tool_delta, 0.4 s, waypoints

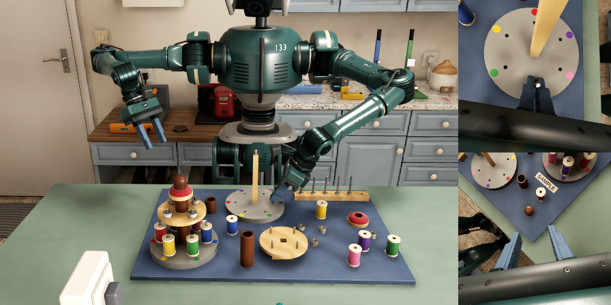R -218 453 1061, 38 88 -28, -60 0 -80, 45. L 126 594 986, -50 86 10, 21 0 98, 5. Base. Camera 643, 0 42 91, 100 1 0

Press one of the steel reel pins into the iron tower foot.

R501501501500500500500 L502501496500500499495
